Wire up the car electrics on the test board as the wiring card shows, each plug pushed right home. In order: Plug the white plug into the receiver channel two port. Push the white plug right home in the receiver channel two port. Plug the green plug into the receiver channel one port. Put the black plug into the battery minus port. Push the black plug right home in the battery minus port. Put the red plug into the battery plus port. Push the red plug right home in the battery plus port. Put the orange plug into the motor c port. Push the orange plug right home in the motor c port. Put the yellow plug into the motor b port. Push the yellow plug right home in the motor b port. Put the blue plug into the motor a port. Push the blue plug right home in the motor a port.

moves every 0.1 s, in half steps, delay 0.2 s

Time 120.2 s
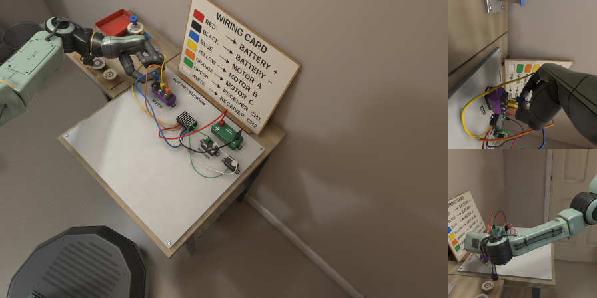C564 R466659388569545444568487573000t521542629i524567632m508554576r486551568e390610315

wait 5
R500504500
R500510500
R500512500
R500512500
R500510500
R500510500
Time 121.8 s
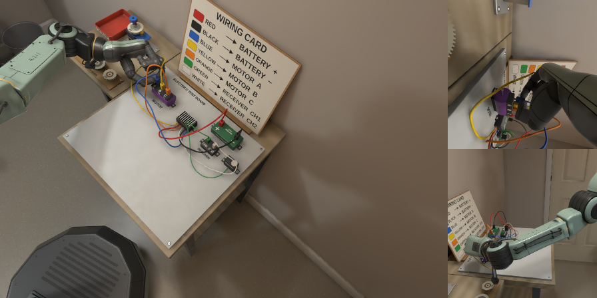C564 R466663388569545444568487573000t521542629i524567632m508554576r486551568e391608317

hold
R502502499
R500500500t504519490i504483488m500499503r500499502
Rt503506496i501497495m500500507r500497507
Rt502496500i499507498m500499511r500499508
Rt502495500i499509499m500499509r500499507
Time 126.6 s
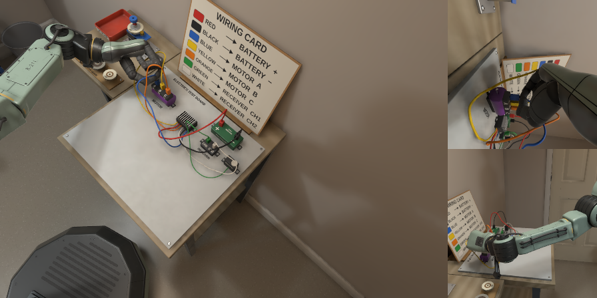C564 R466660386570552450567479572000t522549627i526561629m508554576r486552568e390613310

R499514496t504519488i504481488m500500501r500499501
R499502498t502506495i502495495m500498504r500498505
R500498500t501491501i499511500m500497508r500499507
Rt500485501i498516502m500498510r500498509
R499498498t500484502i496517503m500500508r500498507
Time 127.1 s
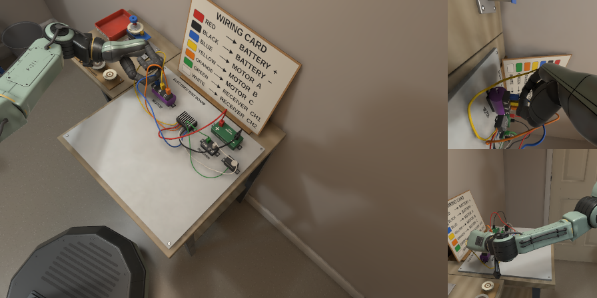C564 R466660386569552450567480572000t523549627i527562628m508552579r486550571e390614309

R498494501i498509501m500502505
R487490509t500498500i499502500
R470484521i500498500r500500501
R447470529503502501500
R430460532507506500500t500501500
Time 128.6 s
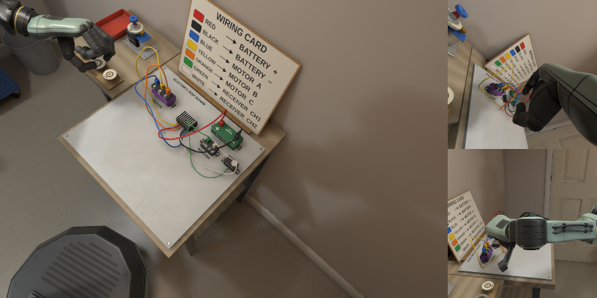C564 R432642380550578461586461531012t522534629i523578631m508553589r486548580e378618304

hold
hold
hold
R500500500
hold
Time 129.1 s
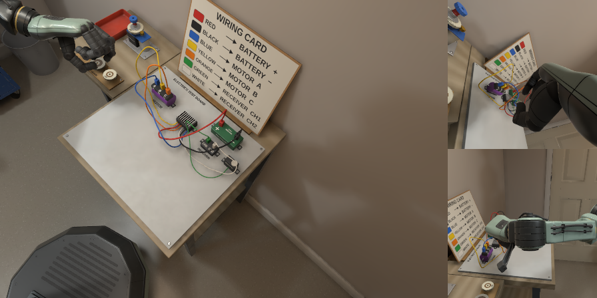C564 R432642380549577460587461531012t522534629i523578631m508553589r486548580e378618304

hold
hold
hold
hold
hold
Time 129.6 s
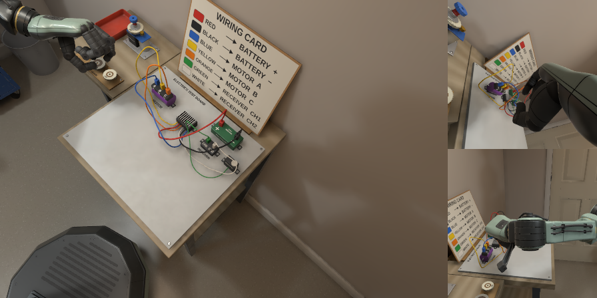C564 R432642380549577460587461531012t522534629i523578631m508553589r486548580e378618304

hold
hold
hold
hold
hold
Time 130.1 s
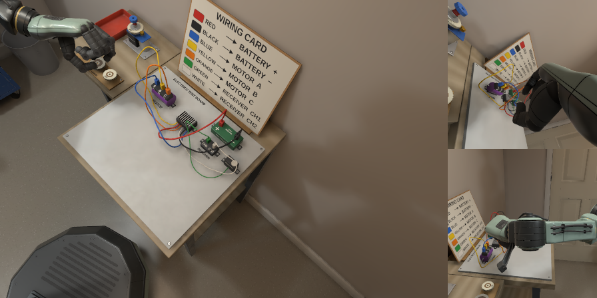C564 R432642380549577460587461531012t522534629i523578631m508553589r486548580e378618304

done
